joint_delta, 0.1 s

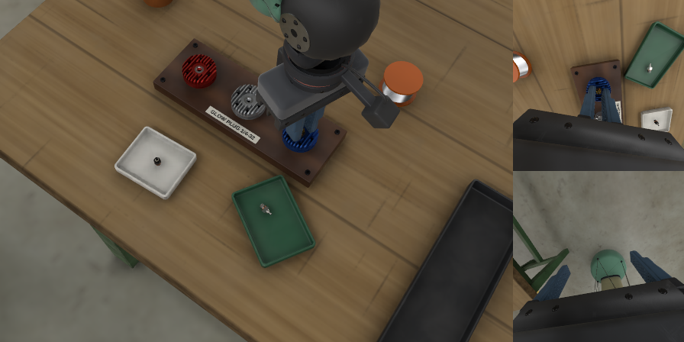R joints 105 31 -83 112 -73 98 -97, 641 3 236, 0 0 -100, 0 -100 0, 110. L joints 116 77 -119 87 96 -87 170, 721 736 49, 0 0 -100, -30 -95 0, 13. Torso joints 540. Camera 873 446 619, -25 33 -91, 76 65 3

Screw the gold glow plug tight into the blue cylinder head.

L499500500499500500498488
